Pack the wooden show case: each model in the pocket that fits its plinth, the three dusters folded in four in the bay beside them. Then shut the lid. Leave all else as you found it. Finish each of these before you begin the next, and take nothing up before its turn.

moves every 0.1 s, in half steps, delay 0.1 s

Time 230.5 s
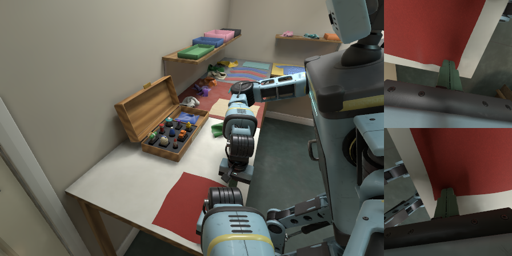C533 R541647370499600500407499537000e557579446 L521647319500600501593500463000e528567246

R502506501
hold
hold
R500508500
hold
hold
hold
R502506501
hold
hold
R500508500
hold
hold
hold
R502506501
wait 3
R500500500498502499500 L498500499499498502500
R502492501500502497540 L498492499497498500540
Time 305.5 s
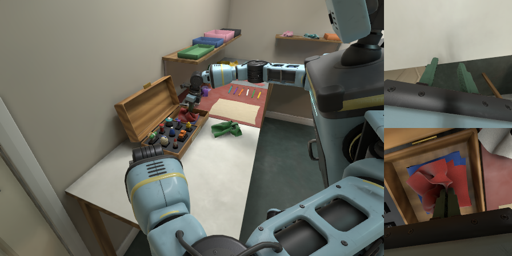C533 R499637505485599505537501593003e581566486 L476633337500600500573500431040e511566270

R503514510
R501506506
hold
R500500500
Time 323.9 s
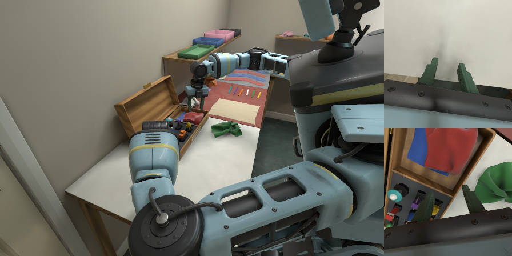C533 R507618480498600500592502538053e583553501 L479628361500600500591500460040e494566287

R526500474500462497497 L529490539500478500500
R525502471500462497500 L529492539500480500500
R524502473500462497500 L529492539500480500500
R523504474500464500500 L527494538500480500500
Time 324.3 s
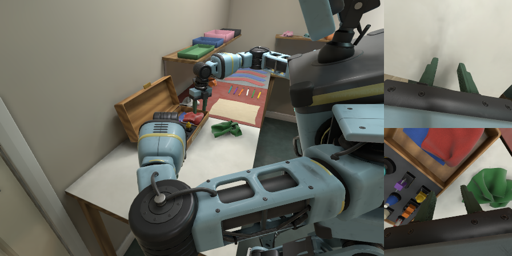C533 R513618474500600500578500562050e585553502 L485626370500600500597500475040e493567295

R523506474500464500500 L527496538500482500500
R523506474500462500500 L527498538500484500500
R523506474500462500497e508496503 L526498540500484500500
R523508474500462500500e508496503 L524500539500482500500
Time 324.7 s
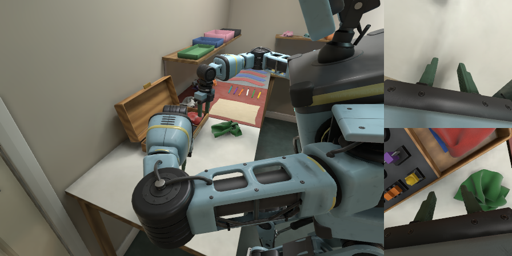C533 R518619468500600500558500582050e587553503 L491625378500600500599500488040e492568303

R523508474500462500496e502500501 L524500539500482500500
R523512474498464499500e503504502 L524502536500484500500
R523510474500464500500 L524500536500484500500
R523508474500462500500 L524500536502484501500
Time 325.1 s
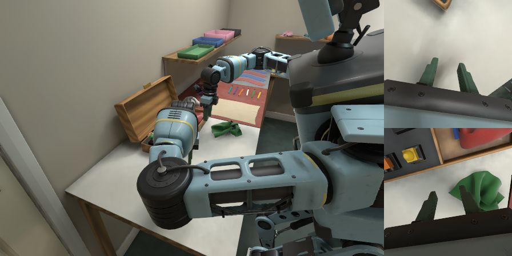C533 R522621463500600500533500594046e588553503 L496625386500600500600500501040e492569311

R524512473500462500500 L524504536500484500500
R522512472500464500500 L524502536500484500500e504500537
R524512473500464500497 L524502536500484500503e504498537
R522510476500466500500 L521502532500484500500
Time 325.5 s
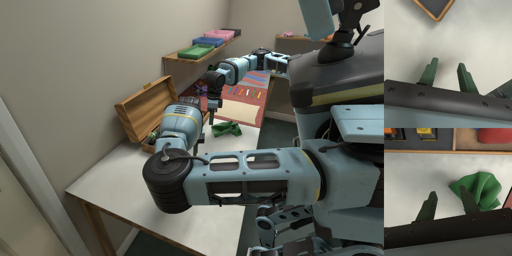C533 R527624457500600500506500600046e588554503 L501625394500600500599500513041e493570319

R520510478500468500500 L519502528500486500500
R515506481498474499500 L514500525502488501500
R511506484498480499500 L513500519500492500500
R506504492 L508500510500496500500
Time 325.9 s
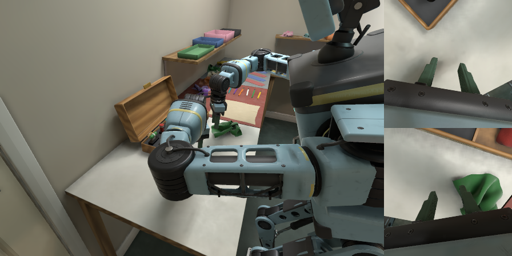C533 R531625453501600500484500599046e588555503 L504626400500600500597500523043e494571324

R502502497500496500500
hold
hold
hold
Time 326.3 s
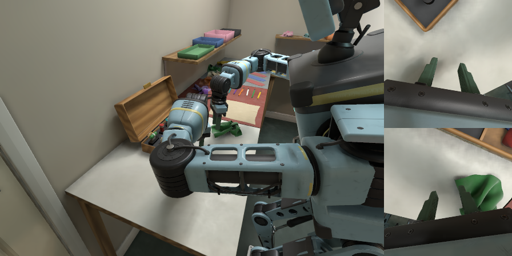C533 R532626452501600500480500598043e588556503 L505626401500600500597500524043e494571325

hold
B500499500
B499494500
B498488500
R502500504 B498482500
L502500504 B497476500
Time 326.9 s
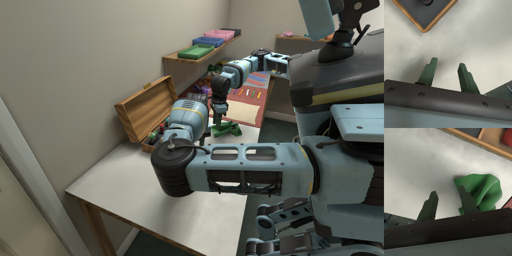C533 R533626455501600500480500598043e591556507 L507626403500600500597500524043e496571329

B497471500
B496468501
B496466501
B496465500
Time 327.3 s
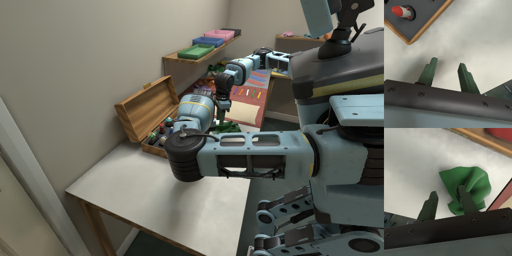C533 R539626466501600500480500598043e597556519 L513626415500600500597500524043e503571340

B496465500
B496466500
B496468501
B496472501
